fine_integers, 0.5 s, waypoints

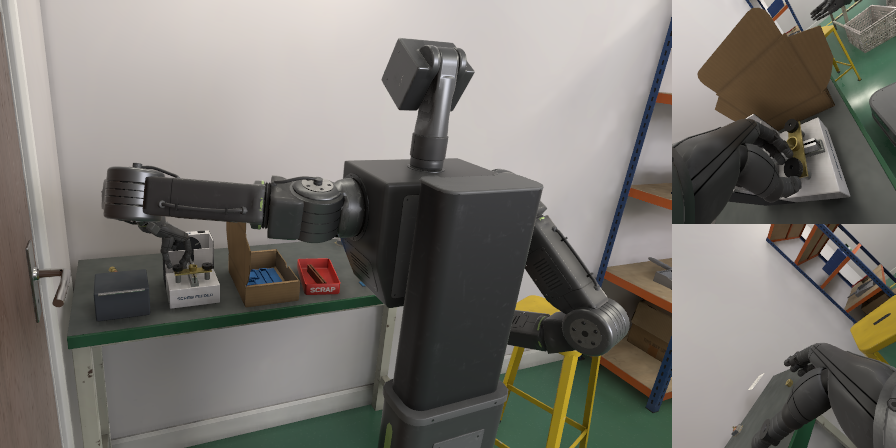R 289 -261 90, 96 28 6, 28 -96 4, 81, tips 13 -10 103, 18 89 104, 3 90 105, -11 90 102, -24 88 86. L 483 402 111, -1 1 -100, -39 92 1, 24, tips 13 -21 104, 20 -57 106, 5 -58 106, -9 -36 47, -18 -35 43. Base. Camera -691 529 653, 85 -40 -34, -40 -91 8
28855,-26088,8986,-20199,-3305,-21472,8060,1256,-1037,10329,1775,8903,10426,332,8966,10527,-1054,8994,10216,-2362,8788,8574,48294,40180,11106,6197,-30690,-147,2360,1268,-2114,10446,2001,-5698,10564,467,-5770,10599,-896,-3604,4708,-1837,-3518,4283,0,0,0

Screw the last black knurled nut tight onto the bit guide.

28850,-26094,8978,-20206,-3301,-21468,8060,1252,-1034,10329,1776,8898,10428,330,8961,10529,-1056,8989,10218,-2363,8785,8576,48302,40014,11567,21306,-23009,-31,2794,1325,-1908,10448,1999,-5920,10562,465,-5869,10587,-893,-3448,5216,-1801,-3367,4738,-6,4,4
